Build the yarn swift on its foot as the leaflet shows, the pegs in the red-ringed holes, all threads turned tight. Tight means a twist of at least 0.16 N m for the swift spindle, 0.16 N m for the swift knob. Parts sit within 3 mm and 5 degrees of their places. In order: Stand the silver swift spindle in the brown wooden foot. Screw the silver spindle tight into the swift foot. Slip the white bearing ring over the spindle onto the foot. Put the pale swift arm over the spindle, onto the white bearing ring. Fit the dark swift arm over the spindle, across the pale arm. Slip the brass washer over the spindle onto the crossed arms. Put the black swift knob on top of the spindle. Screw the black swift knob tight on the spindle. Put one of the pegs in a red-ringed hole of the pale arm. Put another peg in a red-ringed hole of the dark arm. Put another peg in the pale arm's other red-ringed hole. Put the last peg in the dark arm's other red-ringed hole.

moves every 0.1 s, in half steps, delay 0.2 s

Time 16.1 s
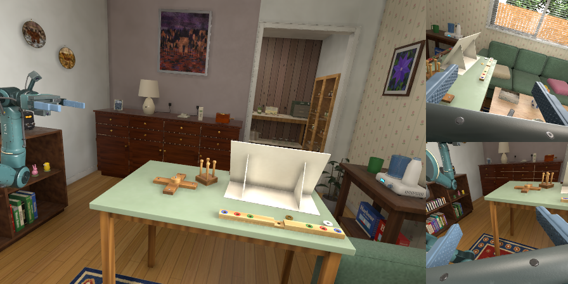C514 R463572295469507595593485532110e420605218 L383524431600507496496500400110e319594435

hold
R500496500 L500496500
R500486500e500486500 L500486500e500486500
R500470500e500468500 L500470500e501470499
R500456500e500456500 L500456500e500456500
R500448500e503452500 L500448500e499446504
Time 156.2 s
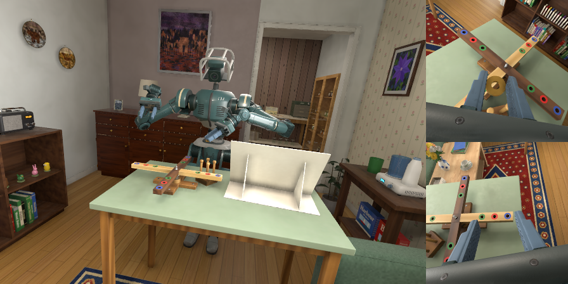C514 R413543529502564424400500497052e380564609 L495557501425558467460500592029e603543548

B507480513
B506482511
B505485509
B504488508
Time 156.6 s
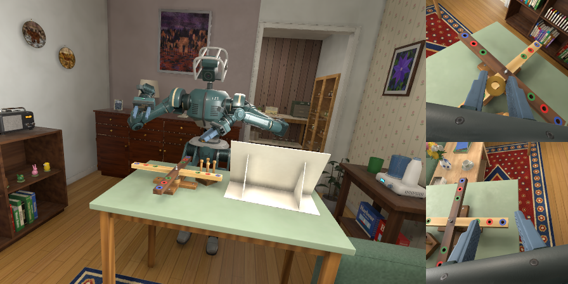C514 R408543524505564424400500493052e372564603 L491557500426558464456500590029e597543550

B503491506
B502494504
B501497502
hold
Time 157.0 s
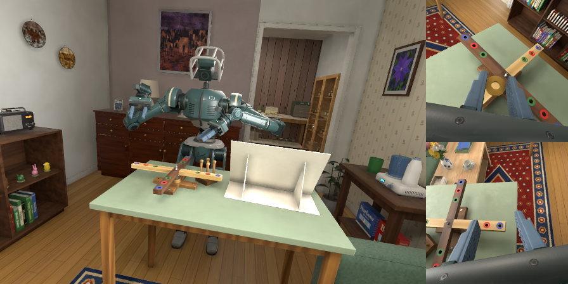C514 R405543522507564424400500490052e368564600 L488557499427558463454500589029e595543552

hold
hold
hold
L484496502
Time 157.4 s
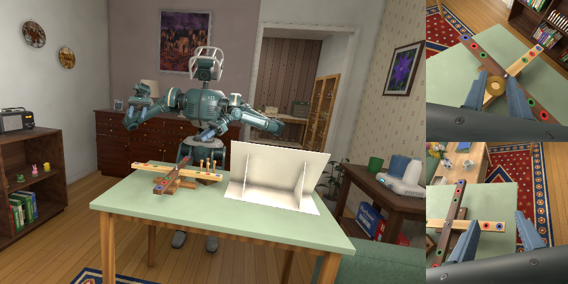C514 R405543522507564424400500490052e368565600 L488557499427558463454500589029e594543552

L468498502
L458516498
L456540494500498500500
L449556493
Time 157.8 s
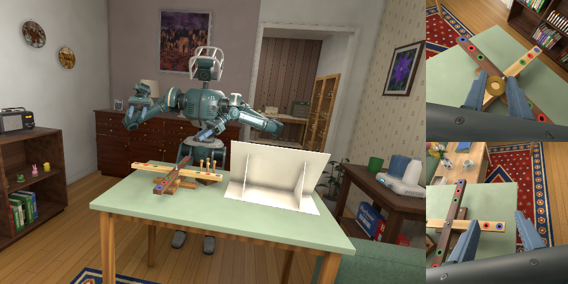C514 R405543522507564424400500490052e368564600 L483558499427558463454500589029e590545549

L439562492499500499500
L435570493
L439574495
L449574498
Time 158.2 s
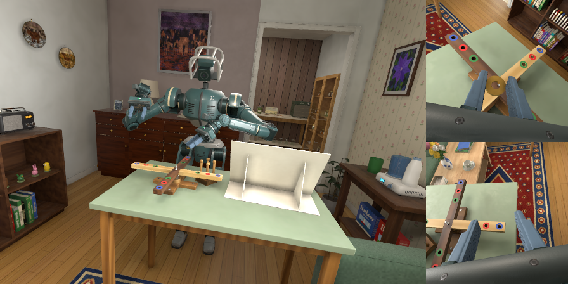C514 R405543522507564424400500490052e368564600 L471570498428558462454500589029e580552545

L458566498
L467552499500502500500
L479536499
L492518500
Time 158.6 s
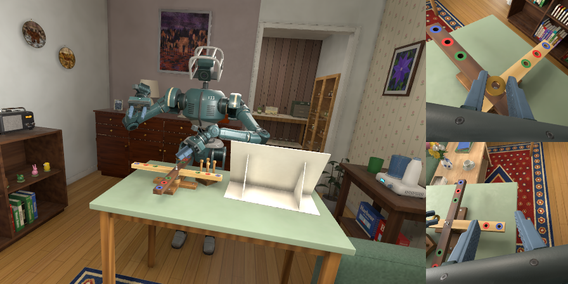C514 R405543522507564424400500490052e368564600 L461584497427558463454500589029e572560544

L497506500
hold
hold
L499512501499500501500e501500501
L499524501
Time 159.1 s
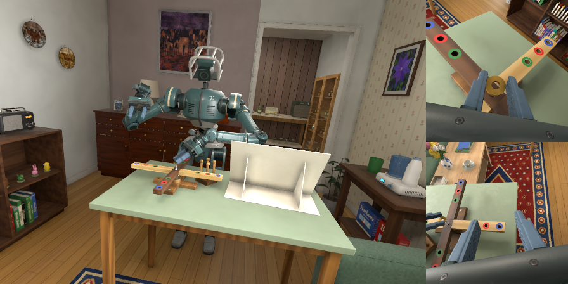C514 R405543522507564424400500490052e368564600 L460586497427558463454500589029e571561544

L500530500497500500500
L499528501
L499518501
hold
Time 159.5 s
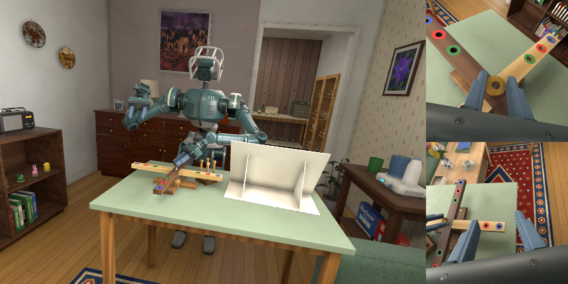C514 R405543522507564424400500490052e368564600 L460591497427557462454501589029e571563545

hold
L503500500
L503502500
L501512499
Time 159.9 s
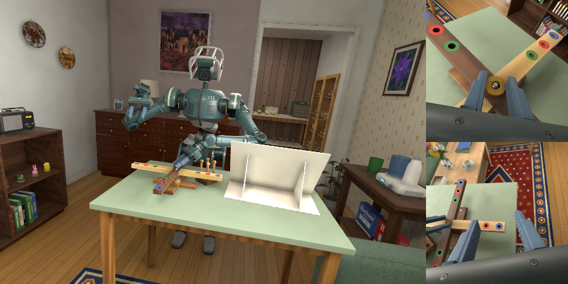C514 R405543522507564424400500490052e368564600 L460592497427557462454501589029e570563546

L500520500
L500516500
hold
hold
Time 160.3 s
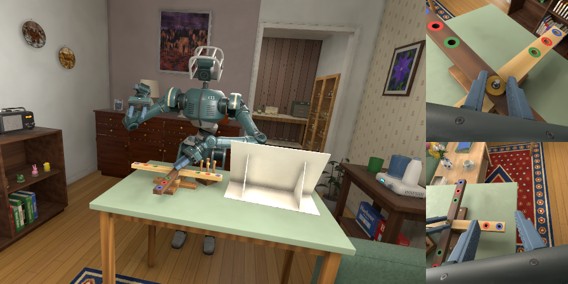C514 R405543522507564424400500490052e368564600 L460595497427556462454501589029e570565546

hold
L500502500500500500523
hold
hold
hold
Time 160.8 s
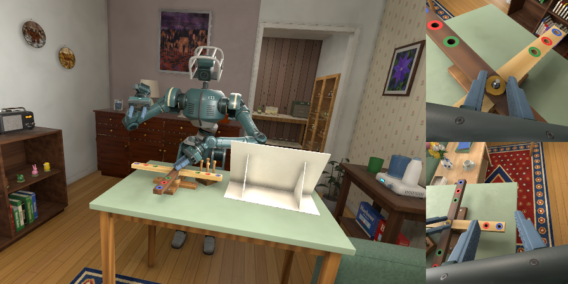C514 R405543522507564424400500490052e368564600 L460595497427556462454501589038e570565546

hold
hold
L506496503
L513488507
L526472513
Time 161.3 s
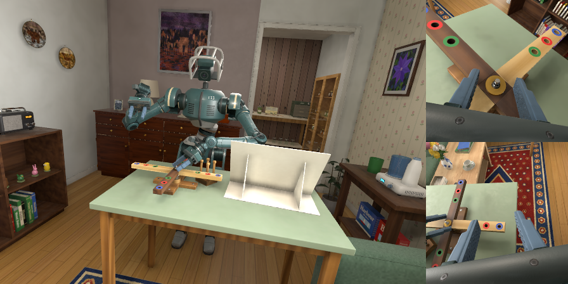C514 R405543522507564424400500490052e368564600 L460595497427556462454501589052e571565547

L540458522
L554444527
L564432528
L567424528
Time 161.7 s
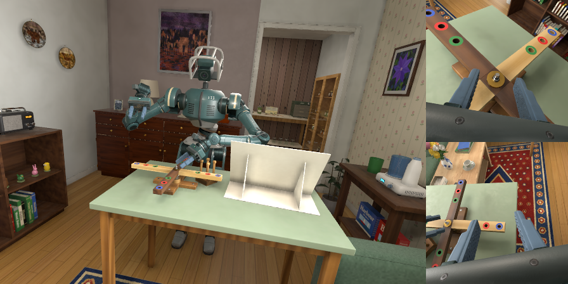C514 R405543522507564424400500490052e368564600 L465590500427556462454501589052e576562548

L570424528e569444524
L570424528e567440528
L570422528501500501500
L569422529
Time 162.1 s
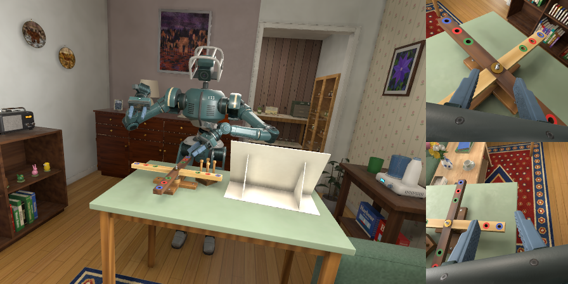C514 R405543522507564424400500490052e368565600 L481574506427557462454501589052e594550554

L569422529
L569422527500500500500
L569422527
L569424527
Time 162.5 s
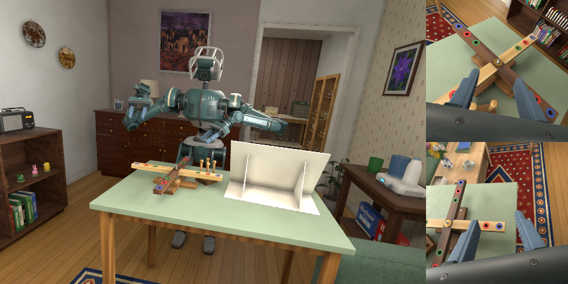C514 R405543522507564424400500490052e368565600 L496558512427557462454501589052e606539564

L566428527
L553440523
L539456515
L523474508501500501500
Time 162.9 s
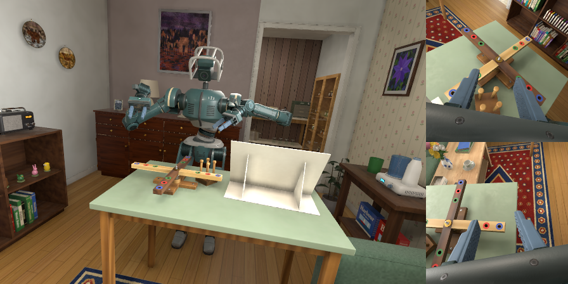C514 R405543522507564424400500490052e368565600 L510543518427557462454501589052e614529576

L511488503
hold
hold
hold
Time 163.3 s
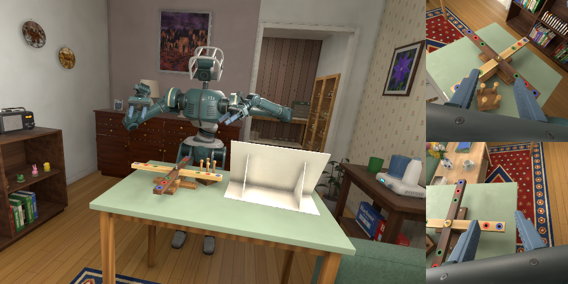C514 R405543522507564424400500490052e368565600 L514538519427557462454500589052e616527580

hold
L504504496500496500500
L512506487504492498500
L522510477508488500500
L530516468513484498500
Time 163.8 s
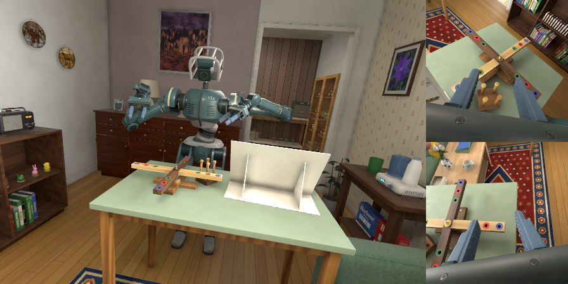C514 R405543522507564424400500490052e368565600 L515539518428558461452500588052e616527580

Re501500501 L541522462516478498500e499512499
L553526456518474498500e497514497
L565534452523468497500e500518503
L578540450525462497500e497518500
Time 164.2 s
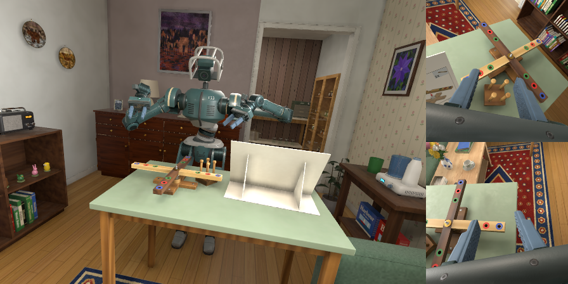C514 R405543522507564424400500490052e368565600 L523543510435563458440491579052e616529580

L588546451528458496500e500520506
L599552454531454496500e500522506
L609558460534450496500e499522504
L619564470535446498500e499522507
